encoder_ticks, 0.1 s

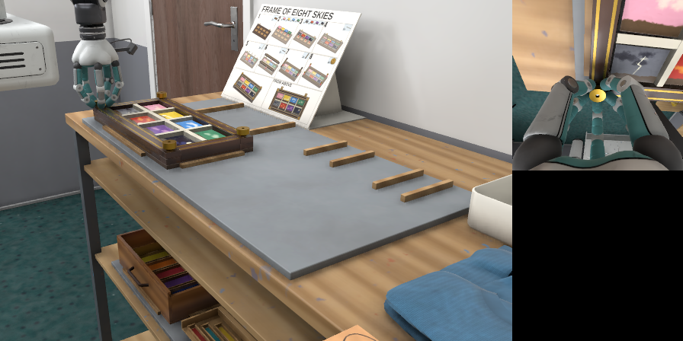R joints -54 45 100 0 35 -168, 381 438 62, 0 0 -100, -75 -66 1, 23, tips 0 -19 148, 19 -6 147, 11 16 147, -12 16 147, -19 -7 148. Torso joints 776. Base. Camera -13 -855 369, 51 78 -36, 83 -55 0
1437,2562,3185,2048,2447,138,23,0,-19,148,19,-6,147,11,16,147,-12,16,147,-19,-7,148,776,0,0,2048

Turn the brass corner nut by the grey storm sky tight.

1437,2562,3185,2048,2447,148,7,0,-11,144,10,-4,142,6,9,142,-6,8,142,-10,-3,142,776,0,0,2048
